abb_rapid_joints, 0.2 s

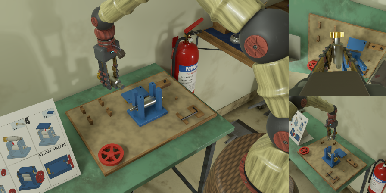R joints -3 33 23 71 0 52 -2, 722 36 184, 0 -1 -100, 9 -100 1, 38. Torso joints 295. Base. Camera -43 548 880, 56 -51 -65, -69 -73 -2
MoveAbsJ [-3.0,32.8,23.3,71.3,-0.3,52.0,-2.1], vmax, fine, tool0;
g_MoveTo 38.0;
Set_torso [295.0];
Set_base [0.0,0.0,0.0];

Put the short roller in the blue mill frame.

MoveAbsJ [-2.0,29.6,24.3,74.5,-0.4,51.2,13.0], vmax, fine, tool0;
g_MoveTo 0.7;
Set_base [0.2,0.0,0.0];
